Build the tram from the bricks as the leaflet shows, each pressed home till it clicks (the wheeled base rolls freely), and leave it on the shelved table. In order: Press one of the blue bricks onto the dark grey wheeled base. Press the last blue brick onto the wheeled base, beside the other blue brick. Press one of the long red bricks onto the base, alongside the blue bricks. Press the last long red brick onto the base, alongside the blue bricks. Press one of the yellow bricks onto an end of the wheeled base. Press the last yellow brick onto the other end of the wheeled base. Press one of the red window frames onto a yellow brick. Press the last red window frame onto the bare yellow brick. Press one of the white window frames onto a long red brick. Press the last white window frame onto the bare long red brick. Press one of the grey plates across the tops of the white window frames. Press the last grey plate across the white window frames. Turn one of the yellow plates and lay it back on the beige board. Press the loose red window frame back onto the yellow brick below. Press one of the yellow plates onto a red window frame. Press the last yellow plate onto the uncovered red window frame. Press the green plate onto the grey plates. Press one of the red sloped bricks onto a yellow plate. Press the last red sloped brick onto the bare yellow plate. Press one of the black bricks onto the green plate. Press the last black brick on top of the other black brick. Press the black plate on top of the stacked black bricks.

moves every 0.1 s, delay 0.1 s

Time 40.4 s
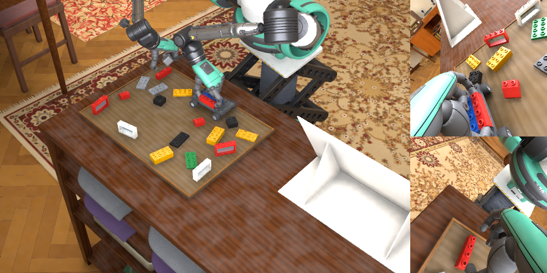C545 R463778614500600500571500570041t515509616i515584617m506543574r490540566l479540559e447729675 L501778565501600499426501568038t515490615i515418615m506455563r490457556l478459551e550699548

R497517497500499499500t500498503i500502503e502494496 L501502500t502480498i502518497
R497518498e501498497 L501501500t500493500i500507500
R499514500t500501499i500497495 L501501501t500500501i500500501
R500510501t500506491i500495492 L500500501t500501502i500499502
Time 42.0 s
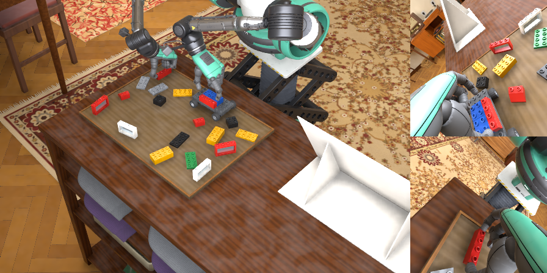C545 R462785614501600500571500571039t515510616i515583616m506543566r491540559l479540554e448730674 L501769565501600500428501569043t514493620i515415620m506457574r490460564l478461559e553696549

R501492499500501500500 L492497488500512500500t500499497i500500498m500500501r500500501l500500501e506496500
R504490498500503500500m500501498r499501499l500501498 L490499484500516500500t500498500i500503499m500499500l500501500
R510490493500508500500 L489501482500518500500t501494500i501506499m500500497r500500498l500500498
R515490488500513500500 L488502482499518501500t500501498i500499498m500500501r500500501l501500500
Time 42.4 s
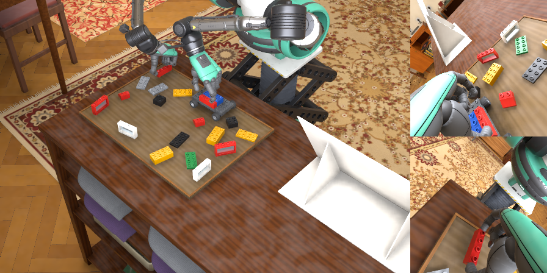C545 R463781613501600500573500568039t515510616i515583616m506544563r490541557l478541551e448728674 L497767560502600500443501582038t515489618i515417619m506456574r490460566l478461559e555696548

R518491486500517500500m500501499r500501499 L488503482499518501500t500500499i500500499m500501500r499500500
R520492484500518500500e502494498 L489503483500518500500t500497499i500502499m500500498r500500499l500500499
R521492484500518499500e503491496 L489502483500518500500t500503499i500498499m500500501r500500501l500500501
R520492484500519499500 L488502482500518501500r500500501l500500501
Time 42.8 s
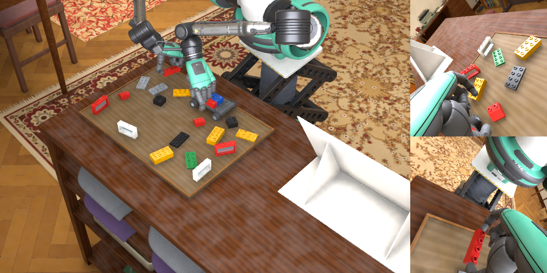C545 R472777605500600500589499545040t515510616i515583616m506545562r490542556l478542551e449726672 L491768551502600500471501596034t515487617i515419618m506457572r490460565l479461559e559698545

R520492484499519500500 L488503482499518501500m500500502l500500501
R521493484499519500500 L489504483499518500500e510513489
R520493484500519500500 L489503483500518500500
R520493483500518499500e502493499 L488504482500518501500
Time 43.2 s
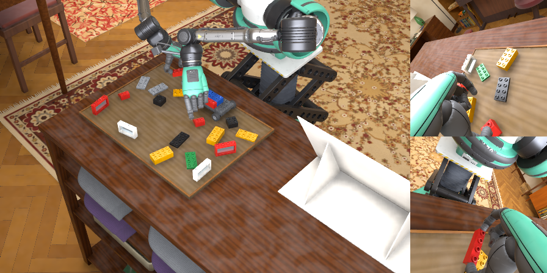C545 R480773599500600500598500521040t515510616i515583616m506545562r490542556l478542551e449724672 L486769544502600500494501600040t515491616i515416617m506457574r490460566l479461560e562701542

R520493483499518499500e503490499 L488504482500518501500e512512491
R521494484499519500500e503490500 L489504483500518501500e512517489
R521494485499519500500e503489500 L489504482500518501500
R520494484499518500500 L489504482499518501500
